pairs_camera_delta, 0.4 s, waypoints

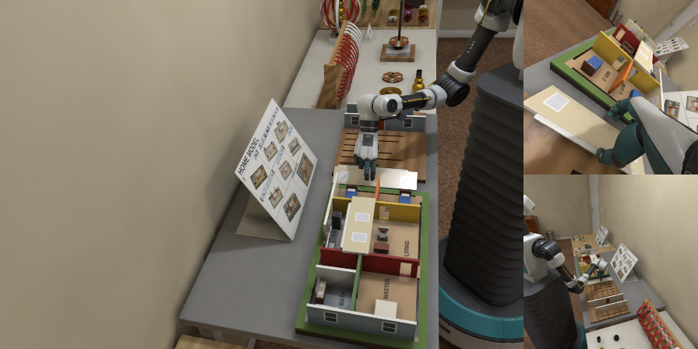R 376 -18 1593, 14 70 69, -25 70 -66, 59, tips 15 11 124, 24 85 125, 6 85 125, -10 41 66, -22 40 59. Base. Camera 1078, -12 -77 -62

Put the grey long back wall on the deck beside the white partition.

position x=+7 y=+6 z=-10 rotation rx=+2.7 ry=+0.2 rz=-0.8 grip=-2 thumb thumb_x=+0 thumb_y=+0 thumb_z=+0 index index_x=+0 index_y=-2 index_z=+0 middle middle_x=+0 middle_y=-2 middle_z=+0 ring ring_x=+0 ring_y=-1 ring_z=+1 little little_x=+0 little_y=-1 little_z=+0
